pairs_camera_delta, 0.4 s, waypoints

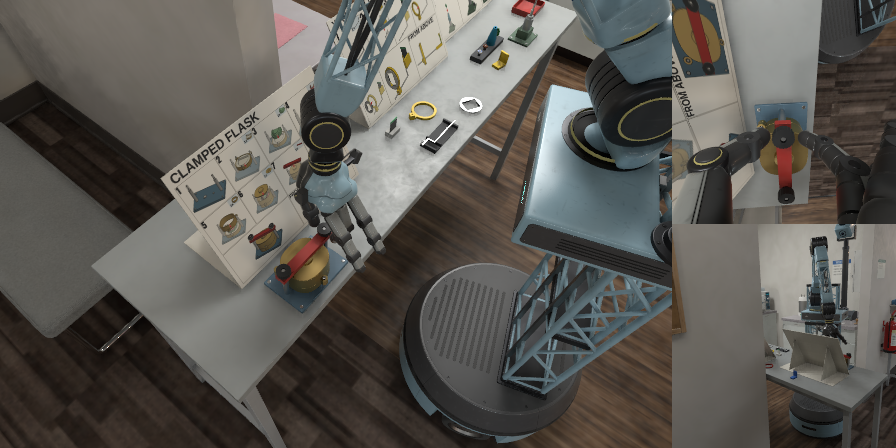R -24 6 978, -2 64 77, 72 54 -43, 37, tips 0 -31 176, 30 125 157, 0 29 178, -30 125 157. Base. Camera 924, 0 -56 -83

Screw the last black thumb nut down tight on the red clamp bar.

position x=+0 y=+0 z=-1 rotation rx=+2.1 ry=-21.8 rz=-27.7 grip=-10 thumb thumb_x=+0 thumb_y=+5 thumb_z=+0 index index_x=+0 index_y=-1 index_z=+1 middle middle_x=+0 middle_y=-5 middle_z=+0 ring ring_x=+0 ring_y=-1 ring_z=+0 | base forward=+0 left=+0 turn_left=+0.0
